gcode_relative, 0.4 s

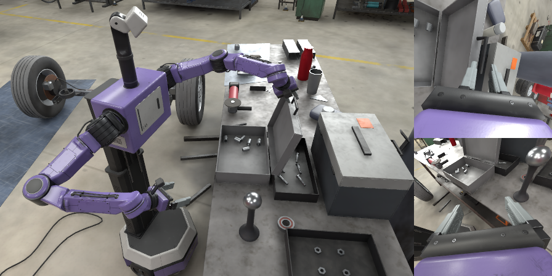R 398 -259 1060, 36 82 -44, 92 -40 -1, 94. L 696 310 1236, 31 55 -78, 81 27 52, 29. Camera 829 -882 1933, -34 70 -63, 91 41 -3

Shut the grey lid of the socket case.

T2 G91 G1 X6.0 Y6.9 Z-15.0
